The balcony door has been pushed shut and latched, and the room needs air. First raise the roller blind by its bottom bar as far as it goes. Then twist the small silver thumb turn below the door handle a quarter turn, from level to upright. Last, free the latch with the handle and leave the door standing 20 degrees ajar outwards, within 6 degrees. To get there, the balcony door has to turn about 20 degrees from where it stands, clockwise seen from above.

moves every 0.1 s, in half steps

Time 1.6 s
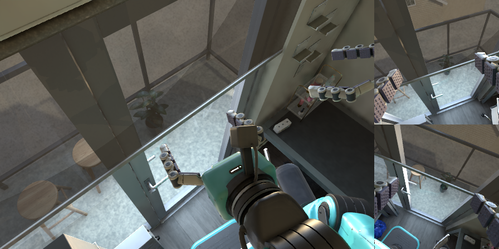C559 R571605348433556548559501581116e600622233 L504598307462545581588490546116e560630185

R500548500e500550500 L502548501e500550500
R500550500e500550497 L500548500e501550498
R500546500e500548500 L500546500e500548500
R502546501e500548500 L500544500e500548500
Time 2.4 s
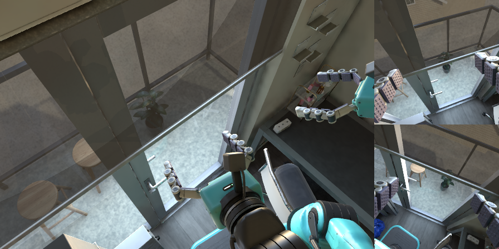C559 R571624348433556548559501581116e600641233 L504616307462545581588490546116e560649185

R500546500e500548500 L500546500e500548500
R502544501e500548500 L500546500e500548500
R502548501e500550500 L502548501e500550500
R502548501e500552500 L502548501e500550500
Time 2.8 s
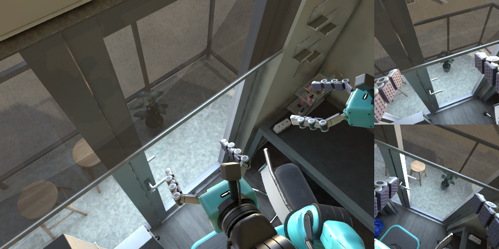C559 R571632348433556548559500581116e600649233 L504625307462545581588490546116e560657185

R500552500e498552499 L500550500e500552500
R500550500e498550499 L500548500e500550500
R500548500e498548499 L500546500e500548500
R500544500e500546500 L502544501e500548500
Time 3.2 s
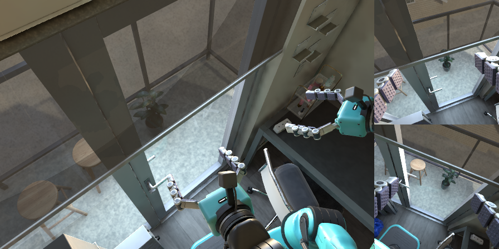C559 R571642348433556548559501581116e600659233 L504634307462545581588490547116e560666185

R502544501e500548503 L502544501e499548502
R502546501e500550503 L502546501e499550502
R502548501e499552502 L500548500e500552500
R500552500e500554500 L500552500e501554498
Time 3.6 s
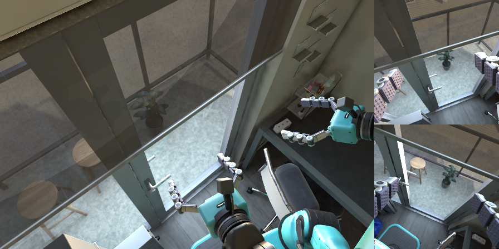C559 R571650348433556548559501581116e600668233 L504643307462545581588490546116e560675186

R500552500e500552497 L500552500e501554498
R500550500e500550500 L501550498e501552498
R500546500e500548500 L500546500e500548500
R502544501e499546502 L502544501e499546502
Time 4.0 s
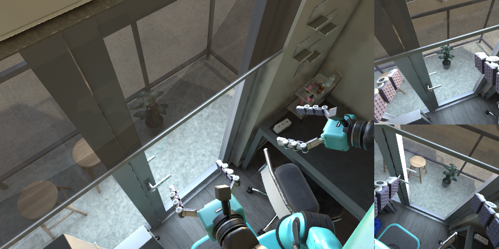C559 R571660348433556548559501581116e600677233 L504652307462545581588490547116e560685185

R502544501e499546502 L502544501e499546502
R502544501e500546500 L502544501e500546500
R500544500e500548500 L500544500e500546500
R500544500e500548500 L500544500e500548500
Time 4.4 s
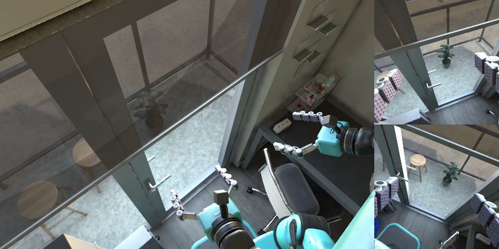C559 R571668348433556548559501581116e600685233 L504661307462545581588490546116e560693185

R500546500e500550500 L500546500e500550500
R500546500e500550503 L500546500e499550502
R500540500e500548503 L502540501e497546503
R502532501e501540506 L502532501e499540504
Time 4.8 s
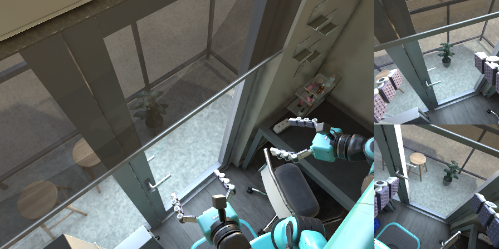C559 R571676348433556548559501581116e600694233 L504669307462545581588490546116e560702186

R502524501e499530504 L502524501e499530504
R502518501e500520500 L500518500e500520500
R500510500e500510497 Le501512498
hold
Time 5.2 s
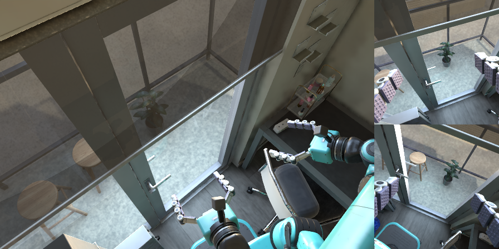C559 R571679348433556548559500581116e600698234 L504672307462545581588490546116e560706186

hold
hold
R493500505507498501460 L485506509502496504460
R486502512513494503460 L469512519507490508460
R473502517523488503460 L442522533512482514460
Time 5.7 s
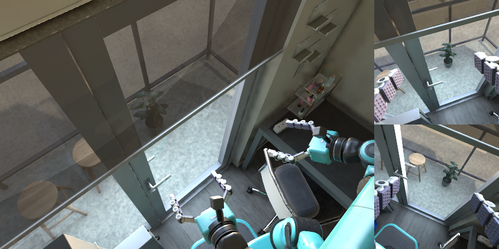C559 R570680349432554549557498582106e601699233 L502673308459543580587492548110e560707186

R462498521530486504460 L422532542516476521460
R456496523535484505460 L409544550520472524460
R451492522539486506460 L406556550520472524460
R451490522541486507476 L410568548520472524460
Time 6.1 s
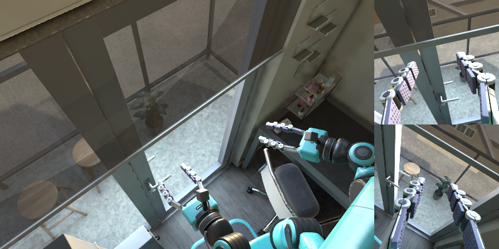C559 R562679353426542552550482585033e609702230 L487680317443529577579496561058e559709183

R449488518541486507500 L412576545518474522460
R449486515542488508500 L416580543516476521465
R446486513542490508500 L418580544515476520500
R443488513542494508500 L415566552513478518500
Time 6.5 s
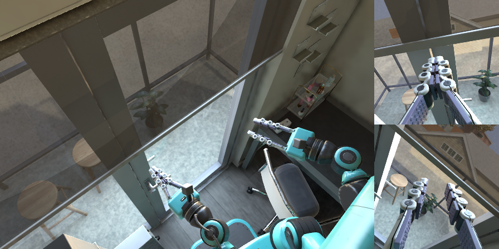C559 R553677356420524555544463581032e622704228 L471695325429512569570499572000e560706186

R440492514542496508500 L411548559512482514500
R437500514542500505500 L411526562508486512500
R437506511537502505500 L420508558507488508500
R448512507529504503500 L443490542
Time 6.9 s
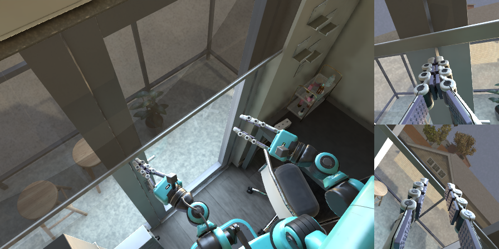C559 R541677359419507558545445570032e640705234 L456701336422501563563500578000e556692203

R462512503518504499500 L466478524502496501500
R480508499 L487480507
R493502497504502498500
hold
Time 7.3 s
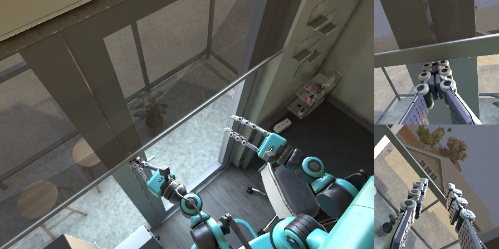C559 R536679359420502560546439564032e648705239 L451699339421500561561500579000e555689208

L500496500
hold
hold
hold
R503496497 L501496498
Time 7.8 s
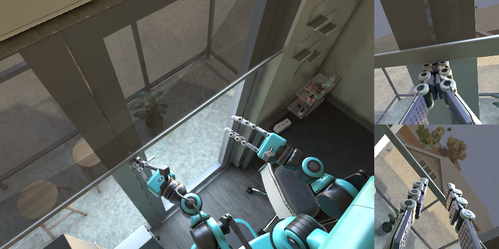C559 R536679359420502560546439564032e648705239 L451698339421500561561500579000e555689208

hold
hold
R501496498
hold
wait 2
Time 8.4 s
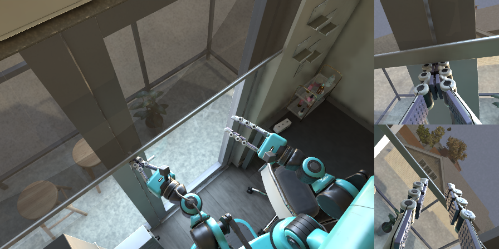C559 R536678359420502560546439564032e648705239 L451698339421500561561500579000e555689208

R488506498506502499500 L501484498
R474516500510504498500 L501468498
R455532502513508493500 L501440498
R442544502516512490500 L501410498
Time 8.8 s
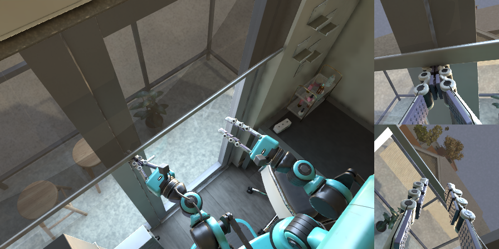C559 R530683360422501563547434559032e653704245 L451693339421501561561500579000e555689207

R431554496517514488500 L503376500
R428560491518516487500 L503358500
R425572488517518483500 L503352500
R424582483512520479500 L503352500
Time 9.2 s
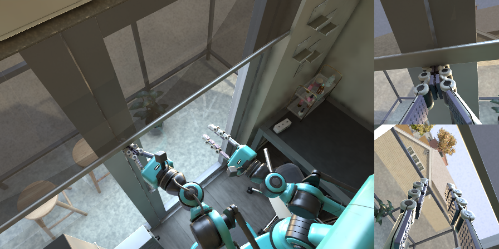C559 R516695359429499570546424546032e659697265 L451670339421501561561500579000e554688208

R425592475507520475500 L503352500
R429600471505520471500 L500352500
R434604467502518468500 L502352501
R440608467501516467500 L502354501
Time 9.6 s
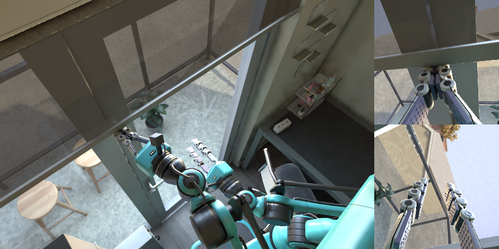C559 R503713354439507579538415537032e646685283 L451646339421501561561500579000e551685215

R444610465498514468500 L502358501
R448606466495512468500 L502366501
R460588470496510473500 L502390501
R472564477496506479500 L502418501
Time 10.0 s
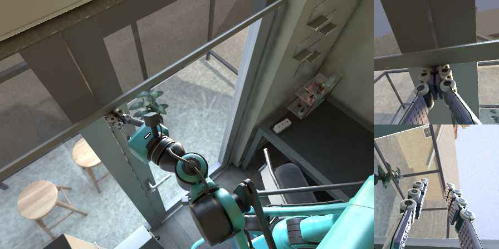C559 R494732348448518583525409535032e624678290 L451626339421501561561500579000e545680225

R486536486496504489500 L502450501
hold
hold
hold
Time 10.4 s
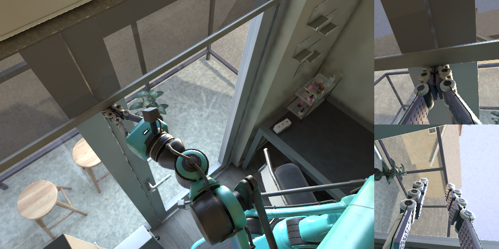C559 R492735347450521584522409536032e618677291 L451622339421500561561500579000e543680228

hold
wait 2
R504496501
R504494501
hold
